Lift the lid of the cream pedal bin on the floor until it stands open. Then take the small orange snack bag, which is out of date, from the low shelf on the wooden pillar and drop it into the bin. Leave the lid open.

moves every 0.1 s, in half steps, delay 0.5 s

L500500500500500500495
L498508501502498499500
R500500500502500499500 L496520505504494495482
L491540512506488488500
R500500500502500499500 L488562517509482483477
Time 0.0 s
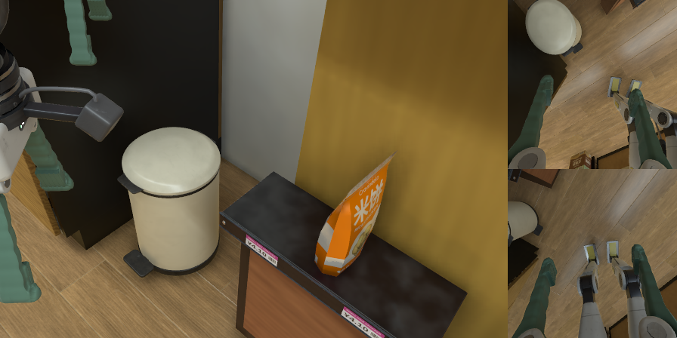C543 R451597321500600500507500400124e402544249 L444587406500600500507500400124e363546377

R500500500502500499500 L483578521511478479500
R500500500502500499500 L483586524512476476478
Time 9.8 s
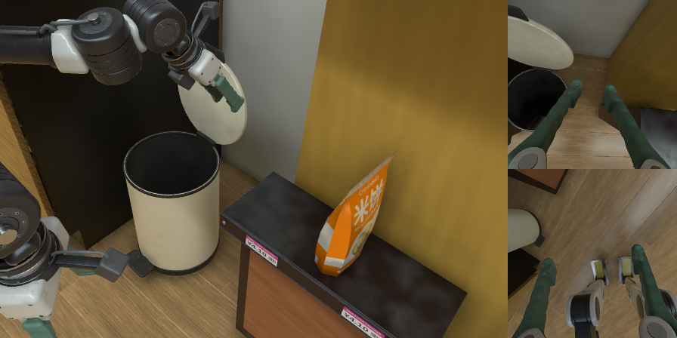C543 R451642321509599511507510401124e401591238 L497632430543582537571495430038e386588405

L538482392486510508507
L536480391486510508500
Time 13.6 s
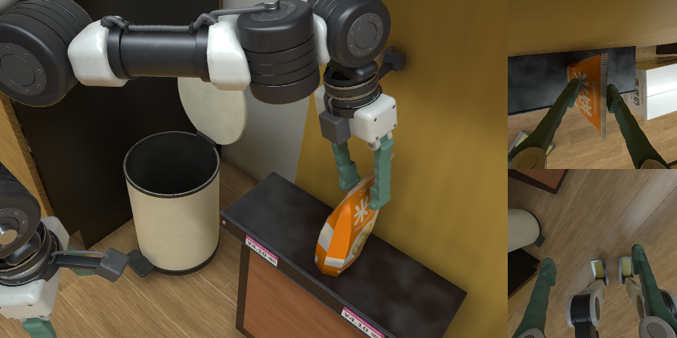C543 R451642321509599511507510401124e401591238 L547618361530595495555479419028e442569367

hold
hold
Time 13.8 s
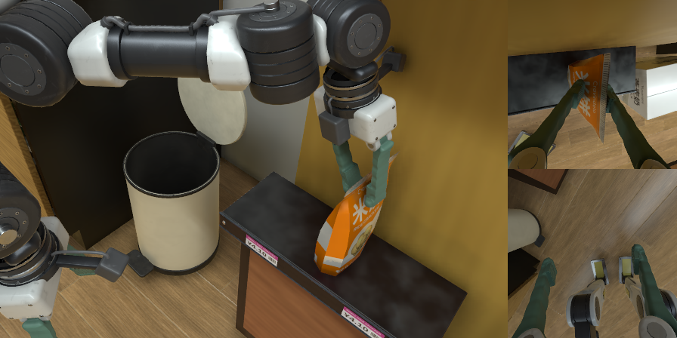C543 R451642321509599511507510401124e401591238 L547618361530595495555479419021e442569367

L497492500500500500492
L494482499500500500492
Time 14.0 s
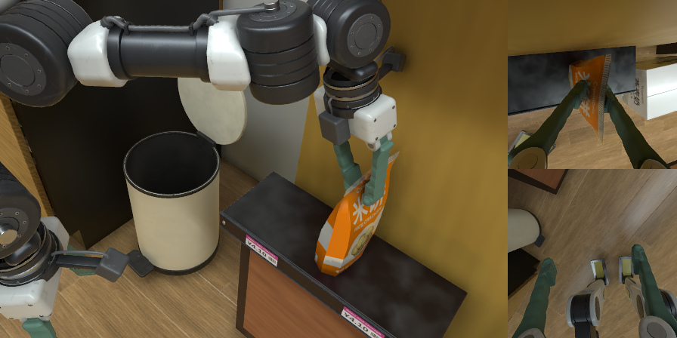C543 R451642321509599511507510401124e401591238 L547618361530595495555479419017e442569367

L492468499502500499504
L489462499
L489466499
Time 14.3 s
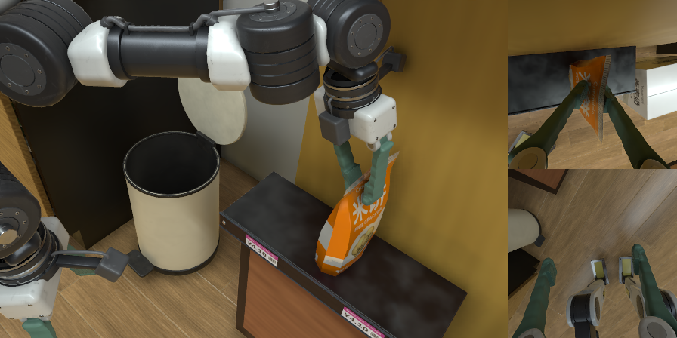C543 R451642321509599511507510401124e401591238 L547618361530595495555479419016e442569367

L492478499498500501496
L496488498
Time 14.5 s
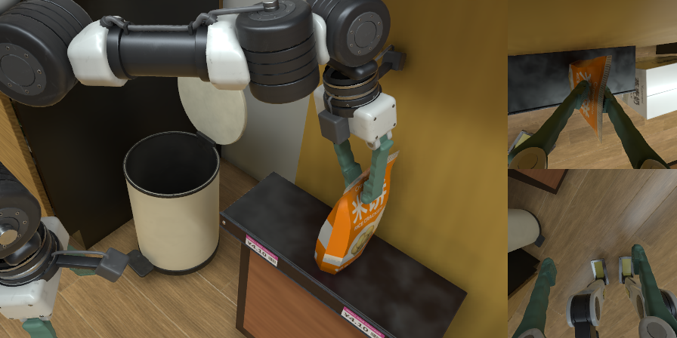C543 R451642321509599511507510401124e401591238 L546616361530595496555479419013e442570368

hold
hold
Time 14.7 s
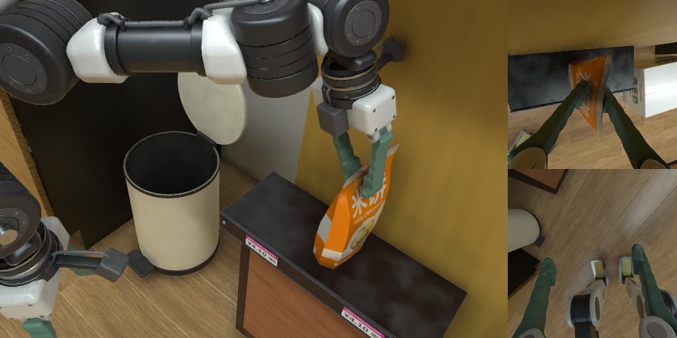C543 R451642321509599511507510401124e401591238 L545612361531595496555479419019e442570370

hold
hold
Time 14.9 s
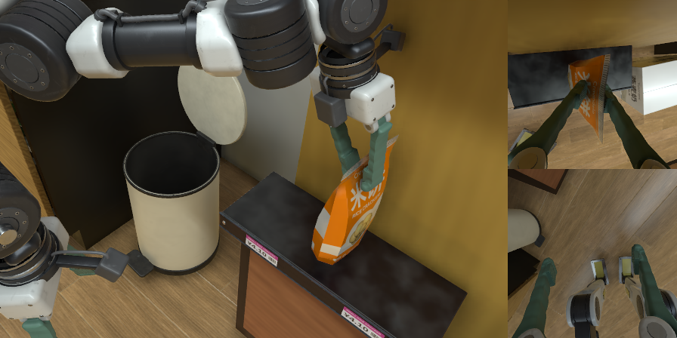C543 R451642321509599511507510401124e401591238 L544610361530595496555479419018e442570372

hold
hold
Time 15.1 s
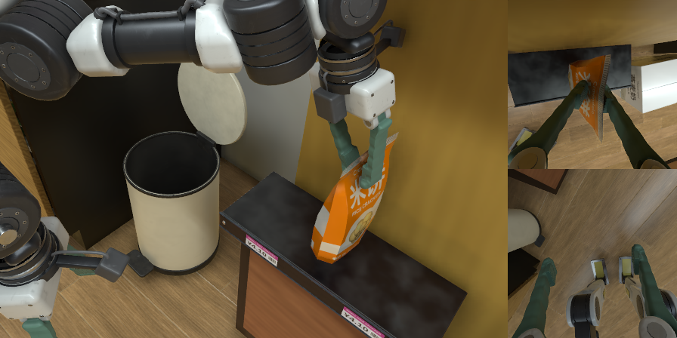C543 R451642321509599511507510401124e401591238 L544609361530595496555479419016e442570372

hold
Le494506505
hold
Le491508505
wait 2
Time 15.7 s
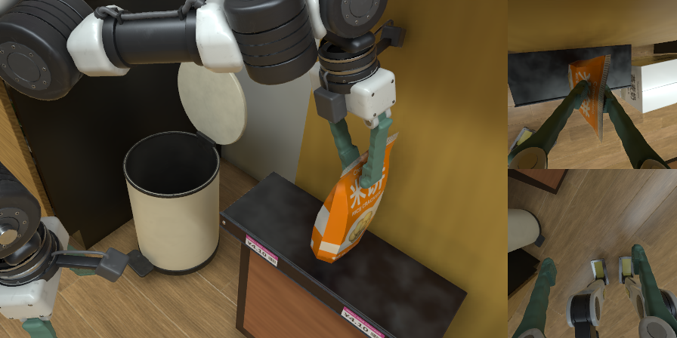C543 R451642321509599511507510401124e401591238 L544609361530595496555479419016e442570372

Le492506503
hold
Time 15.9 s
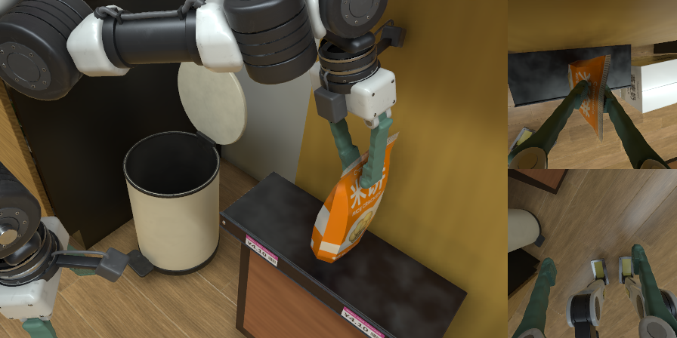C543 R451642321509599511507510401124e401591238 L544609361530595496555479419016e441571372

hold
hold
